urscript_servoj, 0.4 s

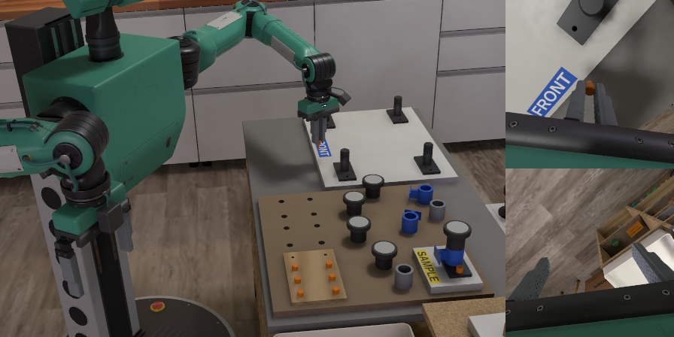R joints 7 111 7 109 114 -96 21, 423 -511 331, 0 0 -100, 0 100 0, 110. L joints 78 93 -87 129 -94 83 7, 378 450 93, 0 -1 -100, -48 -88 1, 13. Torso joints 548. Base. Camera 1037 -1128 942, -42 77 -48, 89 46 -5
servoj([0.1273, 1.9315, 0.1192, 1.9093, 1.9961, -1.6772, 0.3599]) # right
rq_move(0) # right
servoj([1.3659, 1.6275, -1.5165, 2.2438, -1.6440, 1.4413, 0.1157]) # left
rq_move(226) # left
set_torso([0.548])
set_base([0.000, 0.000, 0.0000])

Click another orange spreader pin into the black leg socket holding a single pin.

servoj([0.1252, 1.9316, 0.1193, 1.9097, 1.9949, -1.6755, 0.3603]) # right
servoj([1.3971, 1.8023, -1.5699, 2.1189, -1.6207, 1.4040, -0.1840]) # left
rq_move(255) # left
set_base([0.000, 0.000, 0.0004])
